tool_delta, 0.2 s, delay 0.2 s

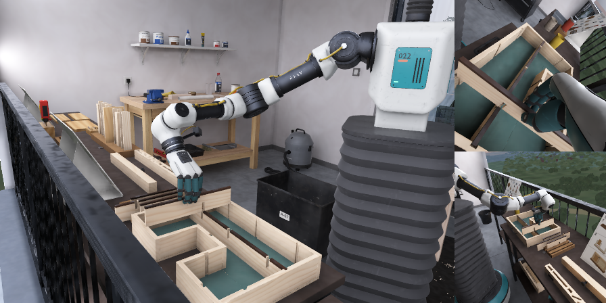R -92 394 882, 1 100 -1, 66 -1 -75, 3, tips 15 38 125, 21 56 126, 4 56 125, -12 54 122, -27 51 109. Base. Camera 509, 1 28 96, 100 -3 0

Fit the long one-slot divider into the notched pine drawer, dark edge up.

R500501505500500500497t498516494i500488496m500497498r500498499l500500501 B500500500
